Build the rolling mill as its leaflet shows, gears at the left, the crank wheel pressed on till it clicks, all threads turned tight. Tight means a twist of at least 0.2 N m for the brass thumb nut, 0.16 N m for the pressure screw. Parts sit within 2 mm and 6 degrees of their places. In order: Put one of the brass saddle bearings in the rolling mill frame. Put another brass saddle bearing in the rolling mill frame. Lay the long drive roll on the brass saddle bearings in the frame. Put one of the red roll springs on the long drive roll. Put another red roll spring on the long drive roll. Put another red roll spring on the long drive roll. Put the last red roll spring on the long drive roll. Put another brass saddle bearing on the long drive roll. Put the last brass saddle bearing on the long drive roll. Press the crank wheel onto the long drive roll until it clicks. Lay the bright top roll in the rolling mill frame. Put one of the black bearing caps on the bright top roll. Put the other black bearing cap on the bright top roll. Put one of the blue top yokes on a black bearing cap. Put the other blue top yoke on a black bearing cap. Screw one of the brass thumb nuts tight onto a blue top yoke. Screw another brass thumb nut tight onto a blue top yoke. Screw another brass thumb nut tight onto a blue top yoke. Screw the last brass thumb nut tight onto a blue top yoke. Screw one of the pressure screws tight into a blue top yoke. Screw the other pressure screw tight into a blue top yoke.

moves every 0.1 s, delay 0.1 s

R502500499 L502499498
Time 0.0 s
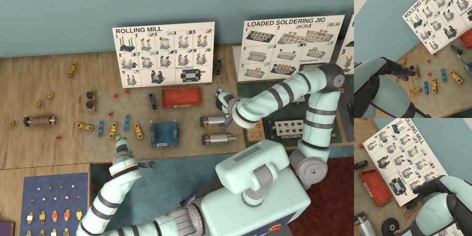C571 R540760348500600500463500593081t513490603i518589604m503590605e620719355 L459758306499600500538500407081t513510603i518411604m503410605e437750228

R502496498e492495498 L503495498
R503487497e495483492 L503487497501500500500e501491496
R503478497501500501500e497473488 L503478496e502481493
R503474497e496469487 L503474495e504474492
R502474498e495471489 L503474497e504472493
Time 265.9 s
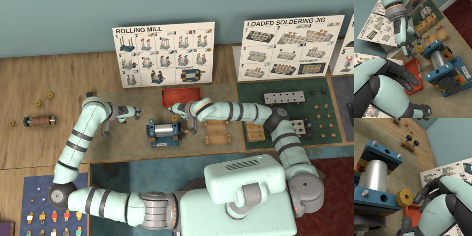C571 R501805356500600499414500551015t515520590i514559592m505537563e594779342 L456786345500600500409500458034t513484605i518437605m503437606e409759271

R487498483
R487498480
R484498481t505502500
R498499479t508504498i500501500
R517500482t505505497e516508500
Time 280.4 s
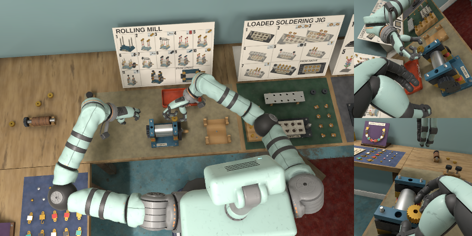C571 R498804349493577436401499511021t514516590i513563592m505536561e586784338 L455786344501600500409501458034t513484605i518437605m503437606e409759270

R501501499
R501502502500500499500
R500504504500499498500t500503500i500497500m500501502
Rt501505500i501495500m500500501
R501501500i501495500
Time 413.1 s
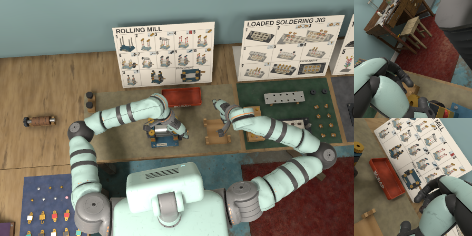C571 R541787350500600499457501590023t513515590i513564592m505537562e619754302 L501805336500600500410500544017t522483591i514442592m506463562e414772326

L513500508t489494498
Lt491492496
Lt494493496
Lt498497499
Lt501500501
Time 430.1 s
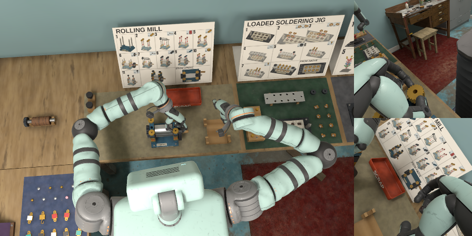C571 R541787351500600499457501590023t513515590i513564592m505537562e619754302 L499805338491587451402500518011t518477592i514446592m506462553e417771328

hold
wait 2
Lt499483489i504518490
L498498497t498493497i501507497
Lt500501500i500499500
Lt500502500
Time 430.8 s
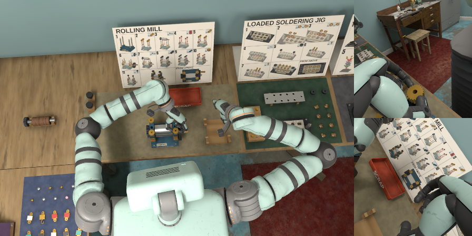C571 R541787351500600499457501590023t513515590i513564592m505537562e619754302 L499805338489586451403501523011t518477592i514446592m506462553e420771329

Lt500502500i500498500
Lt500503500i500498500
Lt499505500i499495500m500500501
Lt497506499i499493499m500501505
Lt496504499
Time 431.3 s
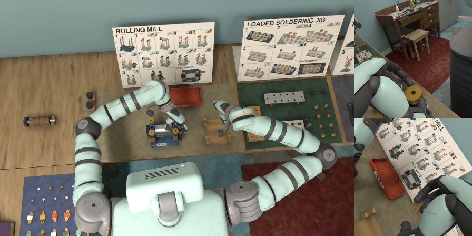C571 R541787351500600499457501590023t513515590i513564592m505537562e619754302 L499805337488586451403500524017t518481592i514442592m506462553e420771329

Li500497500m500500505
L499499499501499500500m500500505
L499499499500492500500
L499498499500485500500m500501503
L498498499500483500500
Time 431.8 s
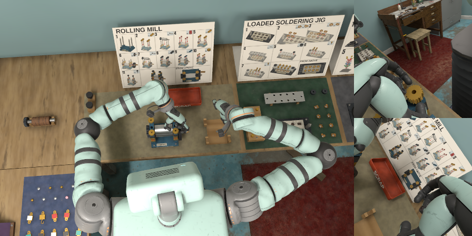C571 R541787351500600499457501590023t513515590i513564592m505537562e619754302 L499805338490586451402500519023t514485591i514436592m506463560e418771328

L498499498500482500500
L498499499500481500500
L498498499500482500500
L499498499500482499500
L499499499500482499500
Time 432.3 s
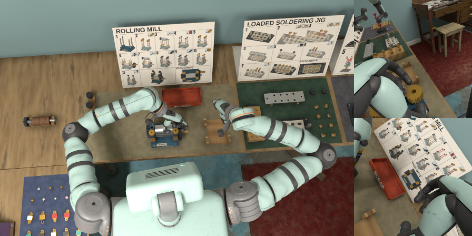C571 R541787351500600499457501590023t513515590i513564592m505537562e619754302 L499805338507587450401499485023t514485591i514436592m506464562e408772324

L498499498500482500500
L498498498500482500500
L499498499500482500500
L499499499500482500500
L498499498500482500500
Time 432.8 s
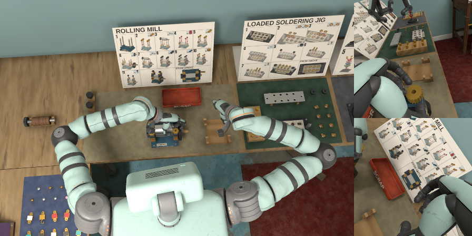C571 R541787351500600499457501590023t513515590i513564592m505537562e619754302 L499805338524586456412500452023t514485591i514436592m506464562e399771321

L498499498500482500500
L499498499500482500500
L500498499501482500500
L499499498501482500500
L499499498500483500500t500497500i500503500
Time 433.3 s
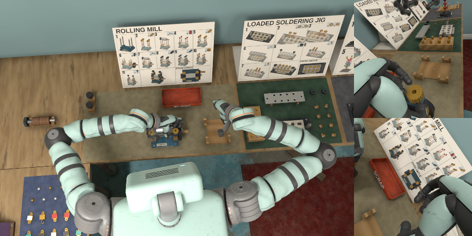C571 R541787351500600499457501590023t513515590i513564592m505537562e619754302 L499804338537587467434500425023t514485591i514436592m506464562e395769319

L499499499500489500500t500494500i500505500
L499500499500497500500i500505500
L499499499500507500500i501505500
L499499499500514500500i501505500
L500499500500516500500i500505500
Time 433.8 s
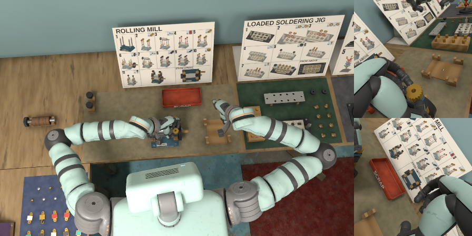C571 R541787351500600499457501590023t513515590i513564592m505537562e619754302 L499805338541587472443500418015t514480591i514442592m506464562e394770318

L500498500500516500500t501498500i500500499
L500498499500516500500t501497499
L500498498500516499500t501496499
L500498499500517499500t500498498i501505499
L500498500500517500500t500493496i502511496m500500498
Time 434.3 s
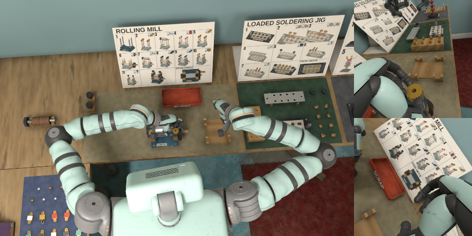C571 R541787351500600499457501590023t513515590i513564592m505537562e619754302 L499805338531587460421500439012t515477591i514442591m506464562e396767320

L501498500500516500500t501488495i503515494m500500497
L500498499500516500500t501487495
L500498498500517500500t500485494i502515493m500500497
L500498497500516500500t499483491i502517491m500500497
L500498497501510500500t499481489i504518490
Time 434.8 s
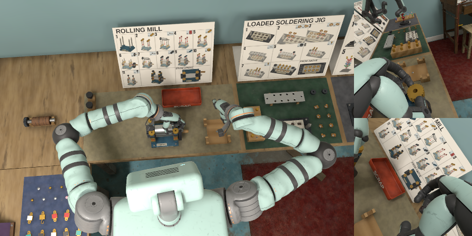C571 R541787351500600499457501590023t513515590i513564592m505537562e619754302 L499805338517586452406500466010t517477591i514445591m506464559e402769323

Lt499479487i504520488m500500497
Lt500477487i502521487
L499499499500500500500i503521487m500500498
L498499500500501500500t502479488i504520488m500500498
L499500500500507500500t501483491i503516492m500500498
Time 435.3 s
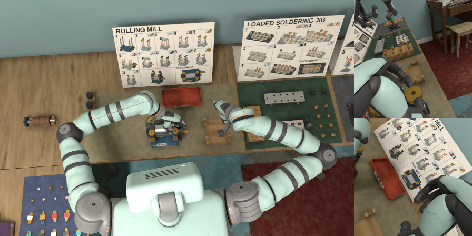C571 R541787350500600499457501590023t513515590i513564592m505537562e619754302 L499804337513587452403500475010t515477591i514445591m506464555e404770324

L499500500500513500500m500499498
L499499500500516500500t500481489i503518490
L499499500500515500500t500479488i504519489
L499499499500510500500t499480488m500499500
L499498499t498479488
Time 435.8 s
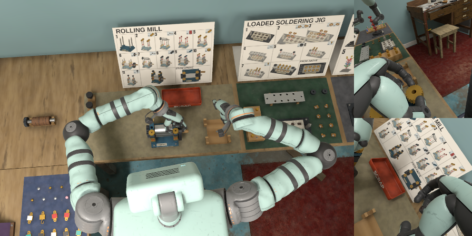C571 R541787351500600499457501590023t513515590i513564592m505537562e619755302 L499805338503586450400501496010t518477591i517445591m506463552e410770326

Lt499477486i504521487
hold
Lt499482490i503517491
Lt499493497i501506497
Lt500501500i499500500
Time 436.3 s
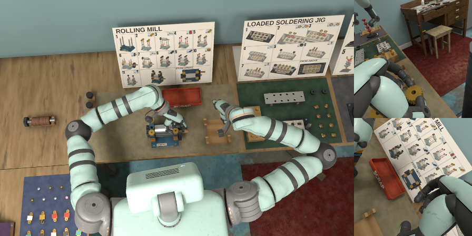C571 R541787351500600499457501590023t513515590i513564592m505537562e619754302 L499805338501587450400501500011t518477592i516445591m506462552e412770326

Lt499502500i499499500
Lt499502500i499498500
Lt499502500i500498500
Lt499506501i499494500m500501501
Lt498506499i499493500m500501505
Lt497504499i499495500
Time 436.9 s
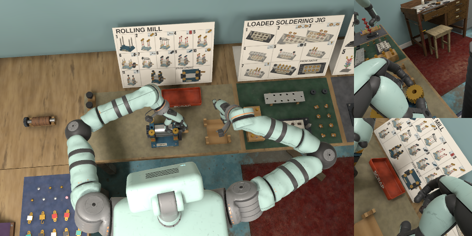C571 R541787351500600499457501590023t513515590i513564592m505537562e619754302 L499805338501586450400500500016t517481592i514442592m506462553e412770326

Lt498501498m500500505
L499499499500499500500m499500505
L499499498500492501500
L499498498500484500500t499500500m500500503
L498498498500481500500m500500502
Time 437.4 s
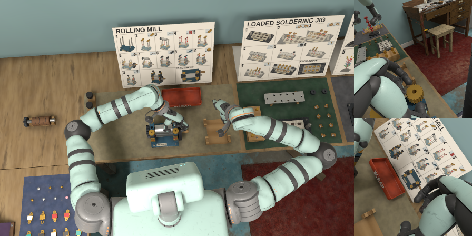C571 R541787351500600499457501590023t513515590i513564592m505537562e619754302 L499805338502586450400500495022t514485590i513437592m505463560e410770326

L498498498500481500500
L498499499500482500500
L498499499500482500500
L499499499500481499500
L499498499500481499500
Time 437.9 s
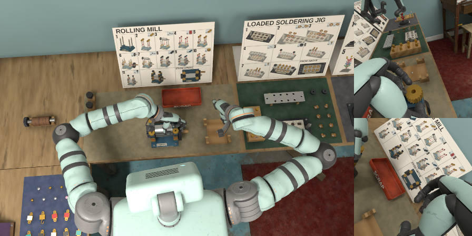C571 R541787351500600499457501590023t513515590i513564592m505537562e619754302 L499805338519587454408499460022t513485591i513437592m505463562e401768322

L498498498500481500500
L498498498500481500500
L499499498500482500500
L500499498501482500500
L499499498500481500500e498507496
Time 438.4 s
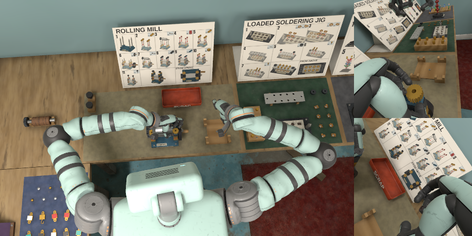C571 R541787351500600499457501590023t513515590i513564592m505537562e619754302 L499805338535586464429500430022t513485591i513437592m505463562e395765320

L499499499500482500500
L499499499500489500500
hold
hold
L500498499t500497500i500503500
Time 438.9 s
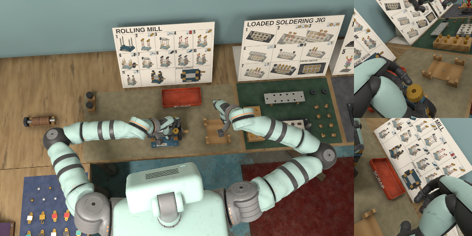C571 R541787351500600499457501590023t513515590i513564592m505537562e619754302 L499805338543586473447500415022t513485591i513437592m505463562e394768318

Lt501495500i501505500
L500498498i501505500
Li501505500
Lt500498500i500505500
Lt500498500i500505500
